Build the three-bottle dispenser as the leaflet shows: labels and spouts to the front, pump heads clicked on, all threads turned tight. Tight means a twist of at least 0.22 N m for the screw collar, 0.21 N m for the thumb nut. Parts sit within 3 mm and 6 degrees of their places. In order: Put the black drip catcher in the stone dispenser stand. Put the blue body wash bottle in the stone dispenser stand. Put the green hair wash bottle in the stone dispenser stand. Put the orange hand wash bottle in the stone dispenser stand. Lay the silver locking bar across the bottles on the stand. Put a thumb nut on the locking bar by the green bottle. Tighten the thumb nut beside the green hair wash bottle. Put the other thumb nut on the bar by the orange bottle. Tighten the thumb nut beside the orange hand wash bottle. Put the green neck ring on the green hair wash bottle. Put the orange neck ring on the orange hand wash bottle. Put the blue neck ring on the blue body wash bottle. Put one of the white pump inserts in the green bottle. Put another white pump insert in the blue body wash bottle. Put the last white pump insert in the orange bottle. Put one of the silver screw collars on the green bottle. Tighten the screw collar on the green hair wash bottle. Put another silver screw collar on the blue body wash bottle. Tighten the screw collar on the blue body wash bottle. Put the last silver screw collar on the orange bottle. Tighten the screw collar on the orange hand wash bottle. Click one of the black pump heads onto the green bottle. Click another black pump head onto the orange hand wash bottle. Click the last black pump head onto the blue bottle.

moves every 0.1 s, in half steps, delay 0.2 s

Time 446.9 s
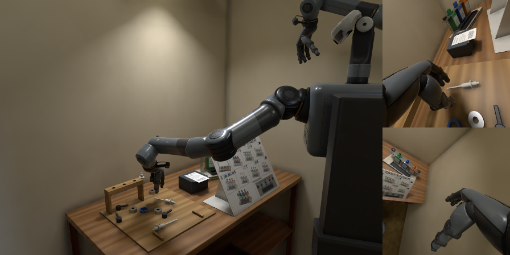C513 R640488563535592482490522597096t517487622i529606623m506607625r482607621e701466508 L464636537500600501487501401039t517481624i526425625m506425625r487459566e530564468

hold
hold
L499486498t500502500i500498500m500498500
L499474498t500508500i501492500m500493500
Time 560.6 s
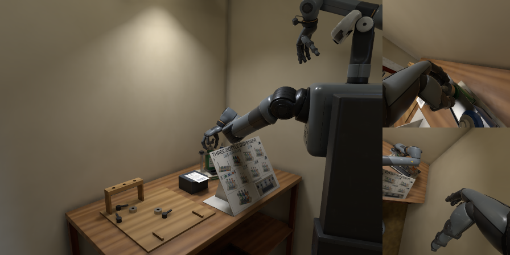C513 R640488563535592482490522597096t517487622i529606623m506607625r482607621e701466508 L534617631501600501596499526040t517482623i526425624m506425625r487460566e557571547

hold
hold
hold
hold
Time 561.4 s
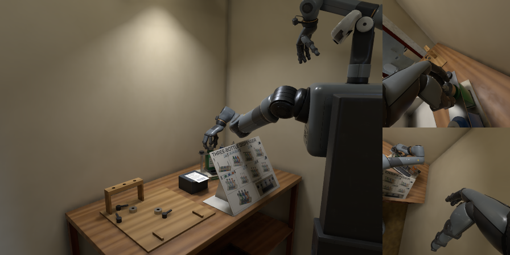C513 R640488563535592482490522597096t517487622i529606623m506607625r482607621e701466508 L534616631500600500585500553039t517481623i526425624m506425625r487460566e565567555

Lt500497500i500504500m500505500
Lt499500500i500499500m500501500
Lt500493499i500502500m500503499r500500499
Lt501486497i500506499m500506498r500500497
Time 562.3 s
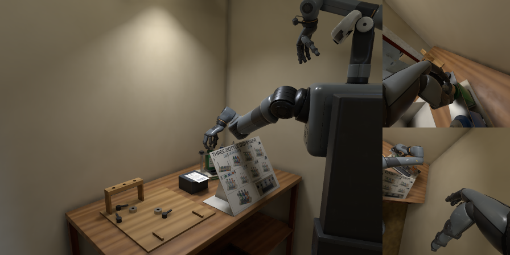C513 R641488563535592482490522597096t517487622i529606623m506607625r482607621e701466508 L534617631500600500592500539028t517474623i526430625m506431625r487460563e560570551

L497502502499602498500t502482495e416484418
L498502501499604498500t503481495r500499497
L498502501499604498500
L498502504501604497500
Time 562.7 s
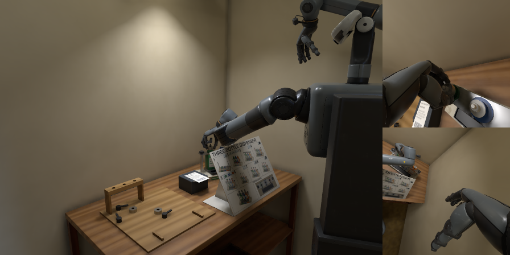C513 R640488563535592482490522597096t517487622i529606623m506607625r482607621e701466508 L534616631500600499594500465028t516476624i525431624m506432625r487459560e542571533

L498504504501604497500r500499499e452450452
L499504503499600498500
L499504503499596498500
L499504503501580497500
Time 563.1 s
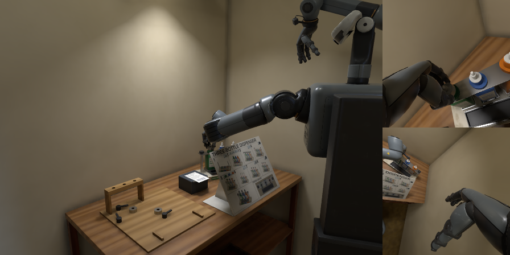C513 R640488562535592482490522597096t517487622i529606623m506607625r482607621e701466508 L534616631500600499542499409027t517476624i525431625m506433625r487458558e530562520

L499502503502544499500
L499502503502514499500
hold
hold
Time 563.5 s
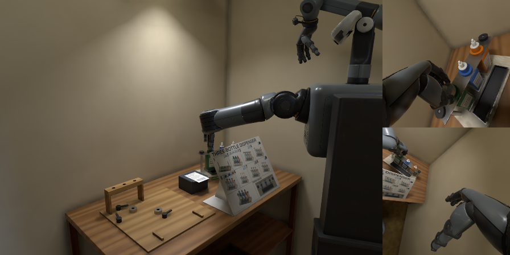C513 R640488563535592482490522597096t517487622i529606623m506607625r482607621e701466508 L534616631499600500487500401027t517476624i525431624m506433624r487458557e526554519

Lt501486497i500505499m500505498
Lt500496500i500502500m500502500
L499502503499498498500t500501500i500499500m500499500
L499504503499492498500t500501500i500498500m500499500
L498504501500464500500t500501500i500498500m500498500
L500502500500434500500t500501500i500497500m500497500
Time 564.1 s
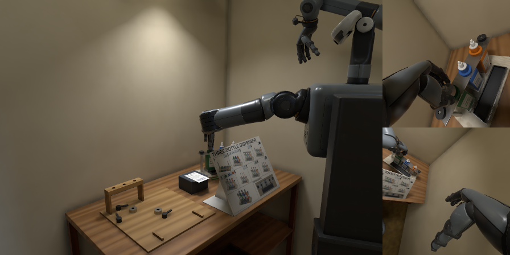C513 R640488563535592482490522597096t517487622i529606623m506607625r482607621e701466508 L534616631500600500487500401031t517478624i526431625m506432625r487458557e526554519

L500500500501414502500t500504500i500495500m500493500r500501502
L501498502501402502500r500501505
L501496502501396502500t500502500r500502506
L501498502501396502500r500501506
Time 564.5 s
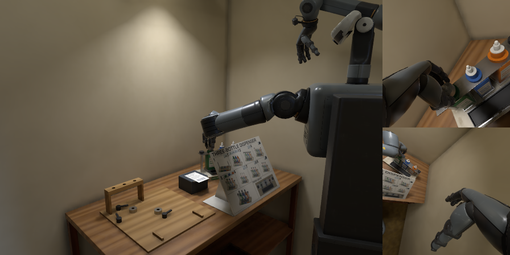C513 R640488563535592482490522597096t517487622i529606623m506607625r482607621e701466508 L534617631500600499537499407038t517481624i526426625m506427625r487458558e528559519

L501498502501396502500r500501504
L503498501501396502500r500500503
L504498500499396503500t500499500
L504498500499396503500e585500588
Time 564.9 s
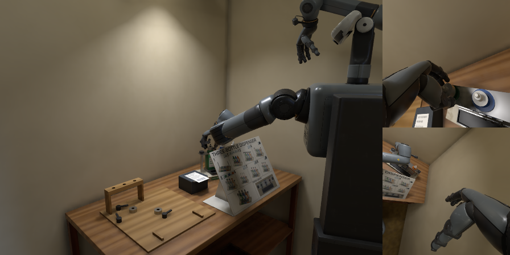C513 R640488563535592482490522597096t517487622i529606623m506607625r482607621e701466508 L534617631501600500592499461041t517482624i526425625m506425625r487460565e538569530

L504496500499402503500
L502496499498408501500
L503498498498436501500
L503498498498472501500
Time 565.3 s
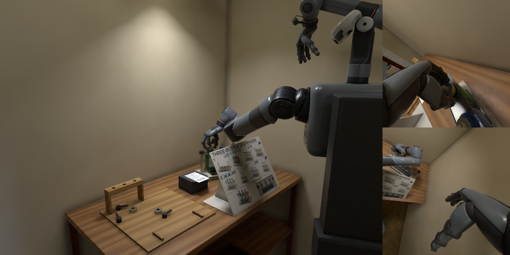C513 R640488563535592482490522597096t517487622i529606623m506607625r482607621e701465508 L534617631500600501594499535041t517482624i526425625m506425625r487460566e556570547

hold
hold
hold
hold
